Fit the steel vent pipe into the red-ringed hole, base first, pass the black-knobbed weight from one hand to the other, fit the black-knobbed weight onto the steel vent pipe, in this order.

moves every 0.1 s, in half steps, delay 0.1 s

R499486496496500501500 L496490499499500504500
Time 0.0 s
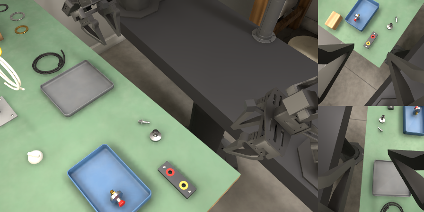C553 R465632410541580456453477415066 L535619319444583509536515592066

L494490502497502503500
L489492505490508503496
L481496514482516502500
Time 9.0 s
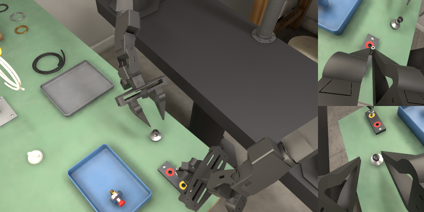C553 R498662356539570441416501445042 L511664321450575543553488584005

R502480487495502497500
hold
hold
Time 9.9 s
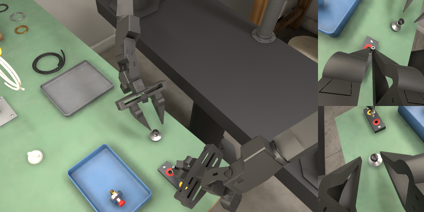C553 R497667355538571441417498444038 L508666324451576543552485584005

R500500481
R503494482
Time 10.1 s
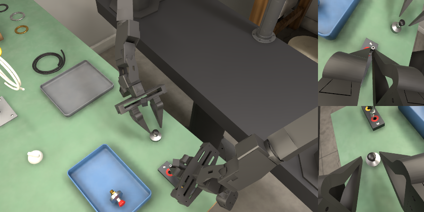C553 R496669354538571441417497444035 L507667325452576544552485584005

hold
R504482486494500500497 L489490497
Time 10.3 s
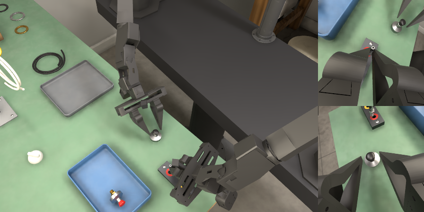C553 R496670354538571441417497444035 L507667325452576544552484584005

hold
R505480488494500500468
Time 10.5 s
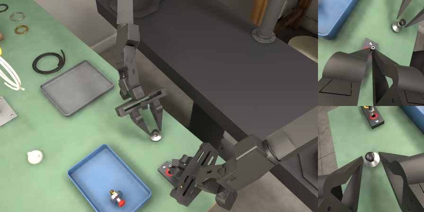C553 R496671354538571440417497444032 L507667325452576544552485584005

hold
hold
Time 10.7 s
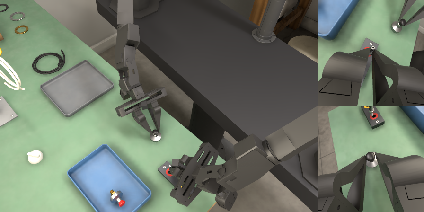C553 R497671354538571440417497444016 L507667325452576544552485584005

R503480489
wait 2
R503470489 L489494497497498505500
R503460489 L489496497
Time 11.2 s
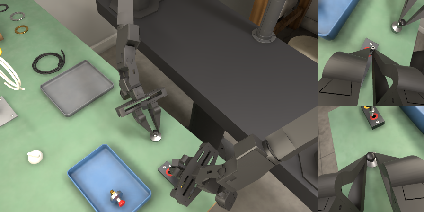C553 R497671354538571440417497444016 L507667325452576544552485584005

R503438489494500500500 L487500498
R505414488492500500500 L489500499
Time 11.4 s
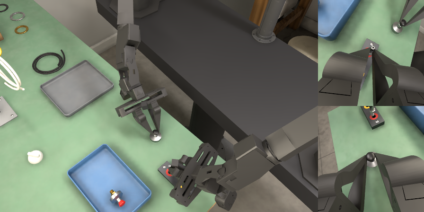C553 R497671354538571441417497444016 L506668324451576543552486584005

R517394480490502501500 L487498498499500504500
R532378467488504502500 L485496498
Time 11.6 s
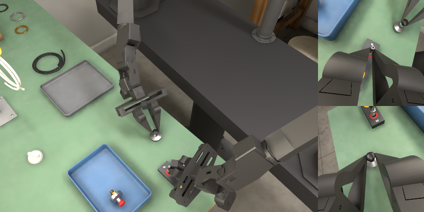C553 R496670354537572442417499445016 L506669324451576543551486585005

R557380455488506502500 L484494497
R576394449490506501500 L485494498
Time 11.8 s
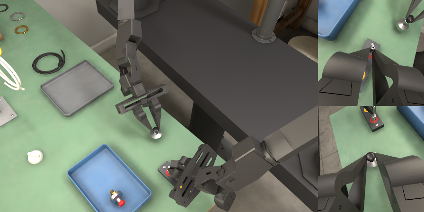C553 R498665353536572441415499447016 L506669324451576543552486584005

R575412452490506503500
R561434460 L487490498
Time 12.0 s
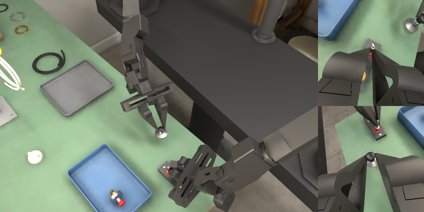C553 R506657348534571439413498450016 L506669324451576543552486584005

R533464473
R511472482494500502500
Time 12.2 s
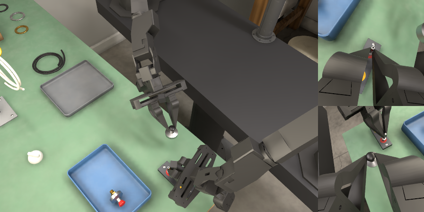C553 R510655347533572439413498450016 L506669324451576543552486584005

hold
hold
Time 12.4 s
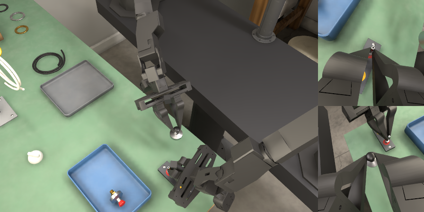C553 R510655346533572439414497450016 L506669324451576543552486584005

L489486497499498509500
L490482495498498513500
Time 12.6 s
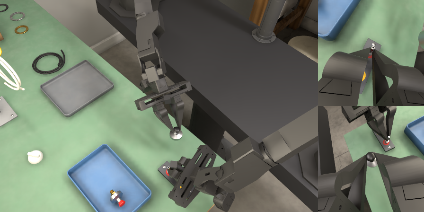C553 R510655346533572439413497450016 L506669324451576543552486584005

L492480494497496518500
L494476494498496520500
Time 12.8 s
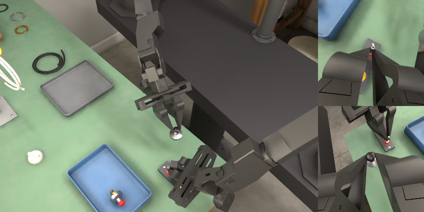C553 R510655346533572439413497450016 L506670324449575543553488584005

L496474493498496521500
L496474493497496524500
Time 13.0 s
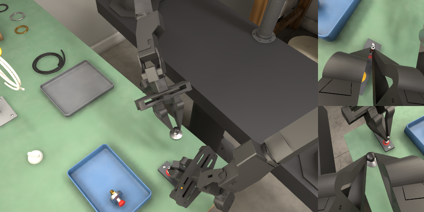C553 R510655346533572439413497450016 L506670324446573542553491584005

L496476493497494524500
L496478493498494521500
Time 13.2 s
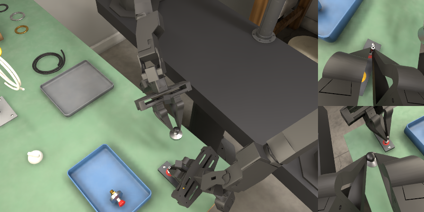C553 R510655346533572439413497450016 L506669324442570541554495584005

L496480493
L496484495
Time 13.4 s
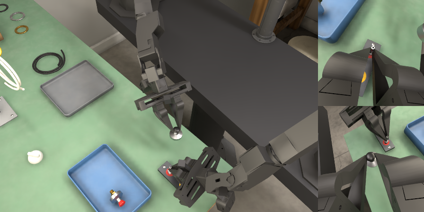C553 R510655346533572439413497450016 L506670324439568541553497585005

L496488495
L497494497501498504500
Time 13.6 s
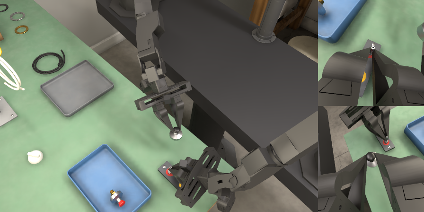C553 R510655346533572439413497450016 L507670324438567540553498585005

L497500497
L497504497
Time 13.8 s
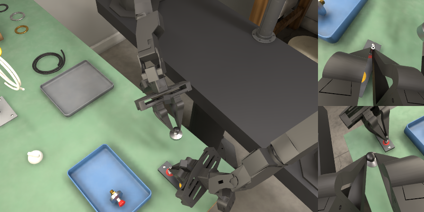C553 R510655346533572439413497450016 L506670324437567540552498585005

L499508496502498499500
L499506498
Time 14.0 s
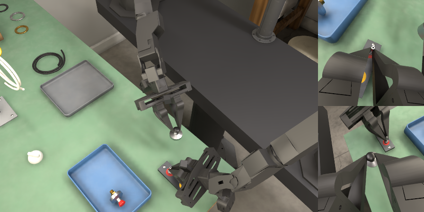C553 R510655346533572439413497450016 L506670324437567540553498585005

hold
hold
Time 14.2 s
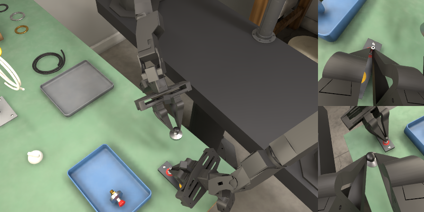C553 R510655346533572439413497450016 L506671324437567540552497585005

L499500498500500500517
hold
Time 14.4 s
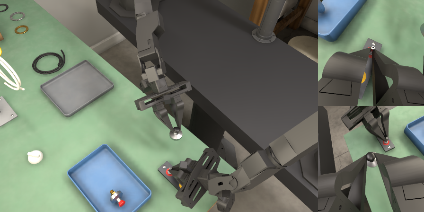C553 R510655346533572439413497450016 L506671324437567540552497585005

hold
hold
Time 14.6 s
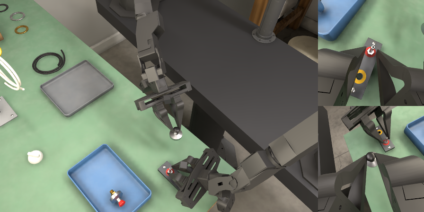C553 R510655346533572439413497450016 L507671324438567540552497585022

hold
L497490497
L499482496501500502508
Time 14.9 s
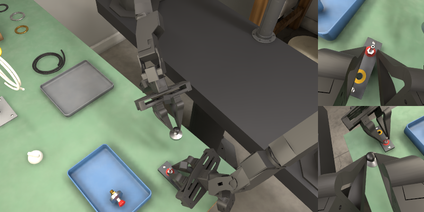C553 R510655346533572439413497450016 L507672324438567540552497585022

L500466494499500504500
R498474488 L500446494498500507510
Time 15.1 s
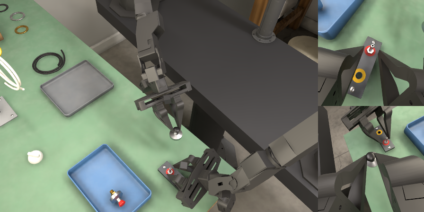C553 R510655346533572439413497450016 L507672324439568541552496585030

R495476483493502498500 L504426501
R490476476493504498500 L510420514495500506511
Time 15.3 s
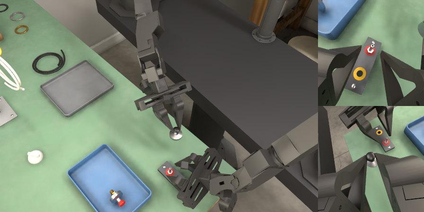C553 R510655346533572439413497450016 L508668324438567540552496586039

R480478462491506497500 L520426530494502500500
R470478451489510497500 L526436544491502497504
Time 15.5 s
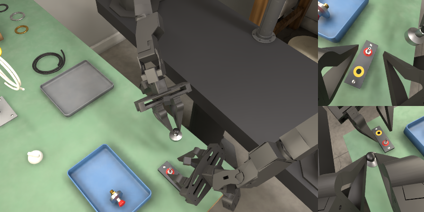C553 R510656344532571438413497451016 L509663325438568540551496586050

R468480449489508497500 L526448544490504495500
R470478457491508497500 L521458535
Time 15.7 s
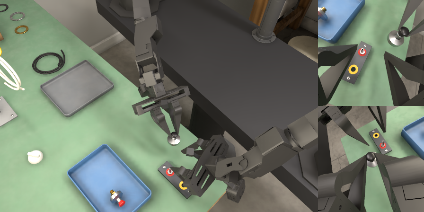C553 R507656341531570436412497453016 L512660329441571539551496586054

R480476469 L512468519494504500500
hold
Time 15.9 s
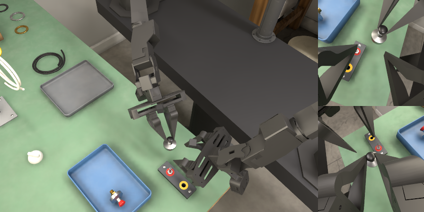C553 R505657339531569435411497455016 L513658331442572538552497585054

R500472487
L498482501497500505500
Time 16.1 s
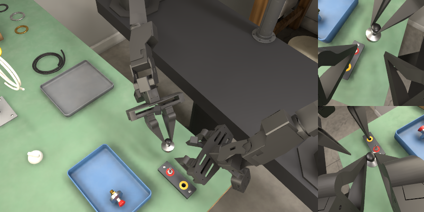C553 R505657338531569435411497455016 L514658332443573538553497585054

L496480499
L494482502
L487486504499500504500
L476490510498500501500
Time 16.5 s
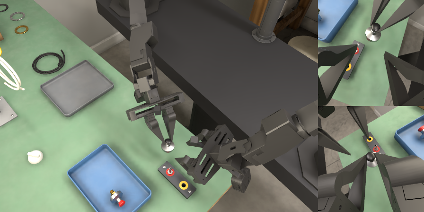C553 R505657338531569435411497455016 L514658332443573538553497585054

L460498514497500499500
L447508518497500497496
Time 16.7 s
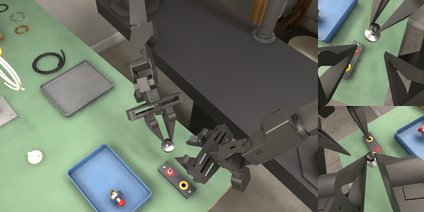C553 R505657338531569435411497455016 L513658332443573538552497585054

L446512521497500497500
L450510522
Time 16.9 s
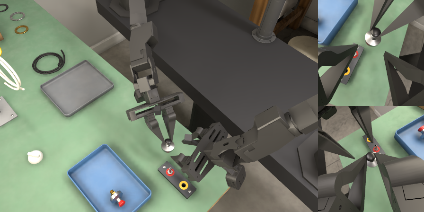C553 R505657338531569435411497455016 L509660334445575537552496585050

L459504517498500501500
L468498512
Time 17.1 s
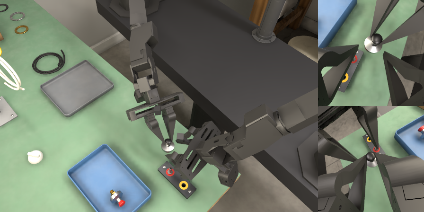C553 R505657338531569435411497455016 L506662336446576537552495585050

hold
L484490503
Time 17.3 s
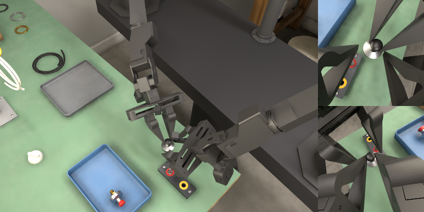C553 R505657338531569435411497455016 L505662337446576537552495585050

hold
L487488500499500504495
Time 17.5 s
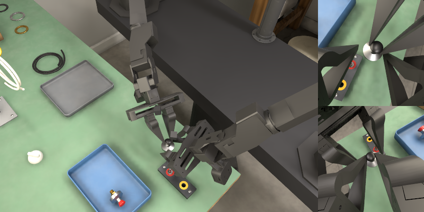C553 R505657338531569435411497455016 L504662337446576537552495585050

hold
hold
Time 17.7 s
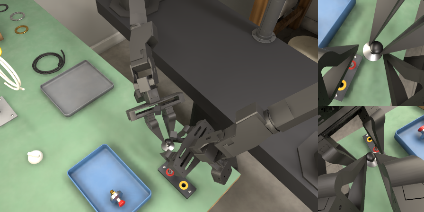C553 R505657338531569435411497455016 L504662337446576537552495585045

hold
L489488499499500504460
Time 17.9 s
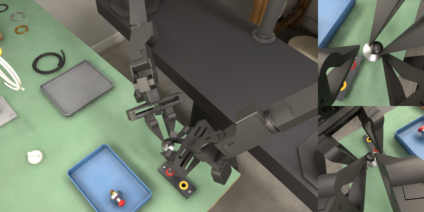C553 R505657338531569435411497455016 L504662337446576537552495585045

L489488499499500504460
L489488499501500504490
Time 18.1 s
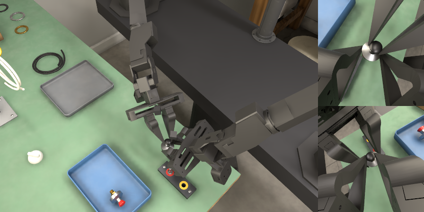C553 R504657338530569435411497455016 L504662337447576537552495585034

L489488499501500504490
L489488499501500504490
hold
hold
hold
hold
R500466494
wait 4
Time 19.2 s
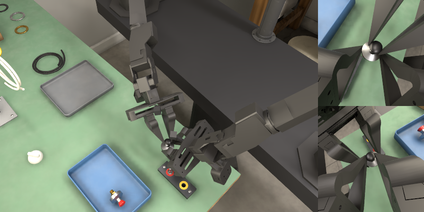C553 R504657338530569435411497455016 L504662337447576537552495585034

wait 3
R500466494494500500518
hold
hold
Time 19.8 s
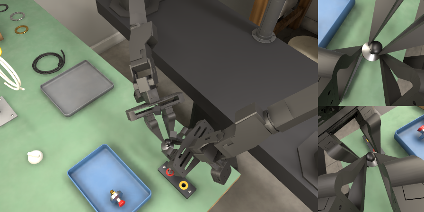C553 R504657338530569435411497455034 L504662337447576537553495585034

L489488497499498504500
R503464495
R501462502
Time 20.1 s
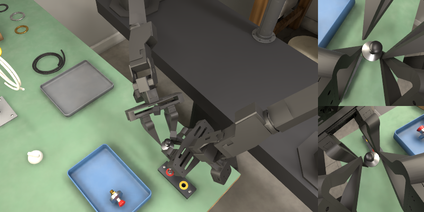C553 R504657338530569435411497455034 L504662337446576537552495585034

R496456514493500498505
R483438534491500499500 L493488492500498506500
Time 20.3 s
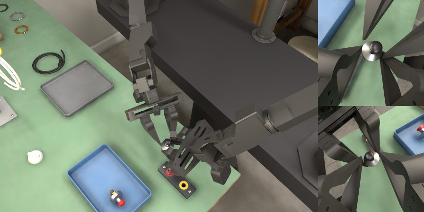C553 R503658339530570435410497456038 L504663338447576537553496585034

R474414550489500499505 L495488478501496510500
R466390565 L503492461503496516500
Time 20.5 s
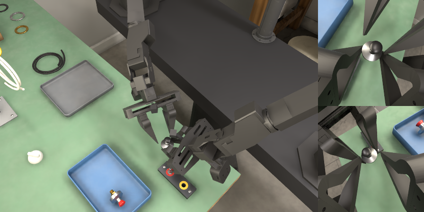C553 R502656345531570436411497454043 L504663336445575537553497585034

R456378574 L509496455504496520500
R451382578 L512496452507496523500
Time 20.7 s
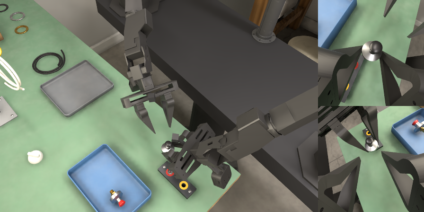C553 R499651349531570435411497454043 L505663334442573537554500584034

R453394577 L514496452508496525500
R465410563 L511498455509496522500
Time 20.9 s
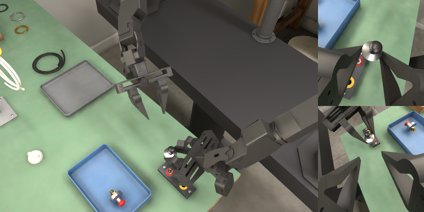C553 R495646356530569435411497455043 L506663330438568538554503584034

R475426548491504499503 L505502461508494519500
R487440527 L496502474506496513500
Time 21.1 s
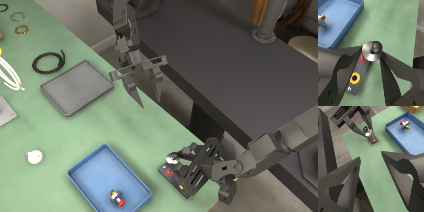C553 R493642361530569434411497455046 L507664326434564539554504584034

L489502485
L487500493504498505500
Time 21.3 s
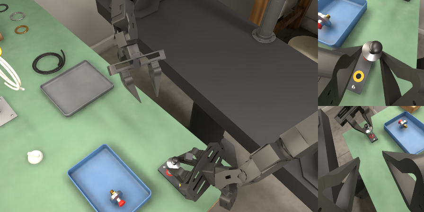C553 R492641362530569434410497456046 L507665325432562539553504585034

L486496496
hold
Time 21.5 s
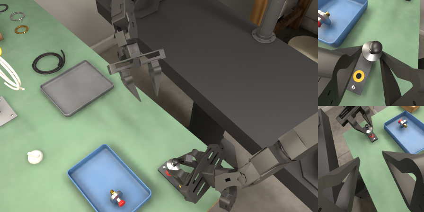C553 R492642363530569435410497456046 L507666325432562539553504585034

hold
hold
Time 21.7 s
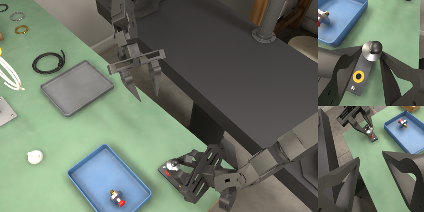C553 R492642363530569435410497456046 L507666325432562539553503585034

L486490494500498506500
L483492493500498508500
L483494493
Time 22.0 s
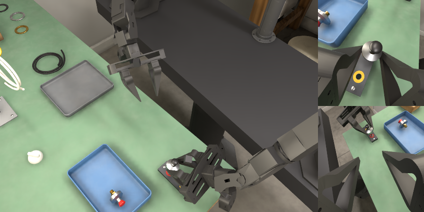C553 R492642363530569435410497456046 L507666325432562539552504585034

L484494495500500508500
L484494497
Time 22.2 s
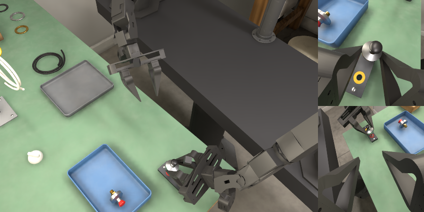C553 R492642363530569435410497456046 L506667324431561539552504585034

L484494497
L482492497
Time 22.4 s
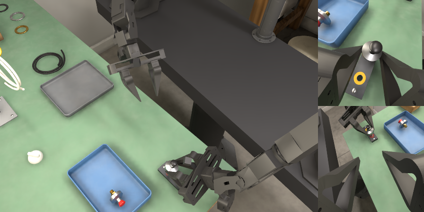C553 R492642363530569435410497456046 L506668324431561539552505585034

L482490497
hold
